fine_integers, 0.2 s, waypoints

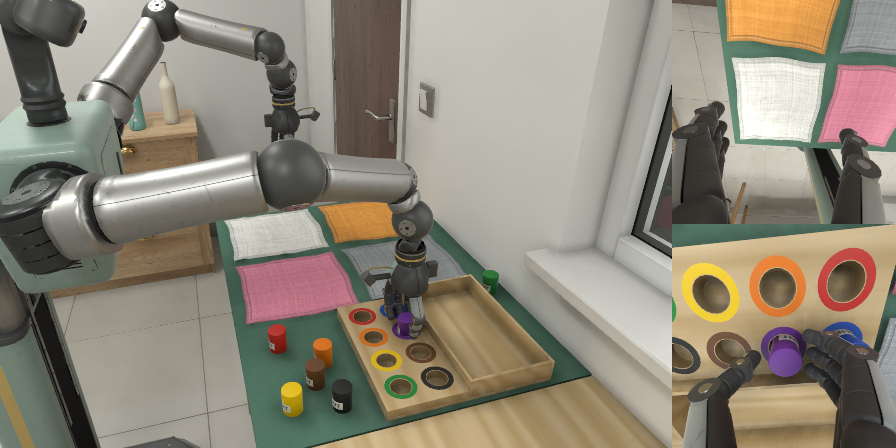R 654 -176 50, 0 1 -100, 0 100 1, 53, tips 0 -36 145, 23 29 146, 0 34 147, -23 32 146. L 520 356 227, 0 0 -100, 0 -100 0, 126, tips 0 76 145, 23 -74 147, 0 -74 147, -23 -74 147. Base. Camera 298 -966 721, 23 86 -46, 96 -27 -2
65441,-17631,4999,22,-31391,-138,5261,0,-3628,14483,2303,2918,14595,0,3403,14672,-2303,3151,14636,51983,35569,22680,31400,-2,-29,12610,0,7572,14487,2303,-7407,14654,0,-7407,14654,-2303,-7407,14654,0,0,0

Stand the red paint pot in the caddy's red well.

65440,-17618,5000,23,-31390,-138,4989,0,-3327,14483,2303,3143,14673,0,3422,14677,-2303,3256,14679,51991,35582,22672,31408,-1,-14,12610,0,7572,14487,2303,-7407,14654,0,-7407,14654,-2303,-7407,14654,57,40,2
